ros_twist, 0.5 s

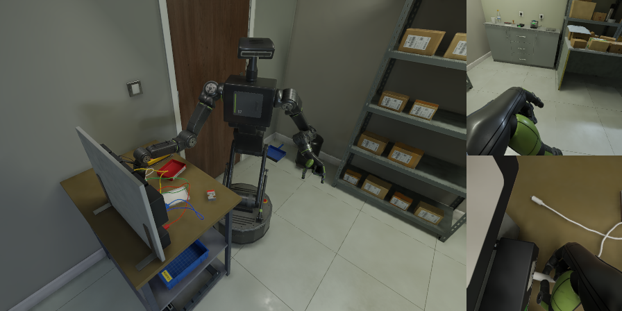R 583 -496 40, 66 13 -74, -52 -63 -57, 0, tips 15 36 106, 19 57 108, 7 45 63, -10 43 56, -22 41 51. L 350 398 139, 66 -7 -75, -11 -99 0, 54, tips 15 0 125, 15 -94 126, 7 -44 74, -10 -40 66, -21 -39 59. Base. Camera 1267 158 909, -79 -15 -60, -21 98 3

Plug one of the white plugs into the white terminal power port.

right_twist: {linear: {x: 0.000, y: -0.006, z: 0.004}, angular: {x: 0.00, y: 0.00, z: 0.00}}
right_gripper: {position: 0.000}
right_thumb: {thumb_x: 0.000, thumb_y: 0.000, thumb_z: 0.000}
right_index: {index_x: 0.000, index_y: 0.000, index_z: 0.000}
right_middle: {middle_x: 0.000, middle_y: 0.000, middle_z: 0.000}
right_ring: {ring_x: 0.000, ring_y: 0.000, ring_z: 0.000}
right_little: {little_x: 0.000, little_y: 0.000, little_z: 0.000}
left_twist: {linear: {x: 0.001, y: 0.000, z: 0.000}, angular: {x: 0.00, y: 0.00, z: 0.00}}
left_gripper: {position: 0.054}
left_thumb: {thumb_x: 0.000, thumb_y: 0.000, thumb_z: 0.000}
left_index: {index_x: 0.000, index_y: 0.000, index_z: 0.000}
left_middle: {middle_x: 0.000, middle_y: 0.000, middle_z: 0.000}
left_ring: {ring_x: 0.000, ring_y: 0.000, ring_z: 0.000}
left_little: {little_x: 0.000, little_y: 0.000, little_z: 0.000}
cmd_vel: {linear: {x: 0.000, y: 0.000}, angular: {z: 0.000}}
